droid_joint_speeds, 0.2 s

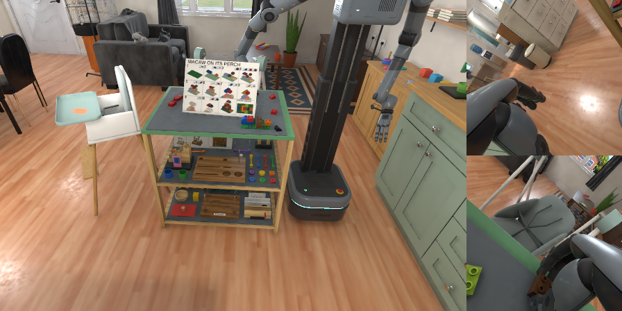R joints -22 64 -99 42 -25 20 -71, -231 -611 828, 0 0 -100, -100 -5 0, 26, tips 16 24 123, 25 67 124, 6 66 125, -13 42 57. L joints -28 24 -45 56 42 29 -41, 112 261 686, 20 14 -97, -85 52 -9, 96, tips 17 13 122, 29 -106 123, 6 -107 125, -18 -107 121. Torso joints 920. Base. Camera 1517 -606 1520, -81 -1 -59, -3 100 2

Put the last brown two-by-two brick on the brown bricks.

[0.00, 0.04, 0.00, 0.06, -0.01, -0.02, 0.01, 0.89, 0.000, 0.000, 0.000, 0.000, 0.000, 0.000, 0.000, 0.000, 0.000, 0.000, 0.000, 0.000, 0.00, 0.00, 0.00, 0.00, 0.00, 0.00, 0.00, 0.00, 0.000, 0.000, 0.000, 0.000, 0.000, 0.000, 0.000, 0.000, 0.000, 0.000, 0.000, 0.000, 0.000, 0.000, 0.000, 0.00]
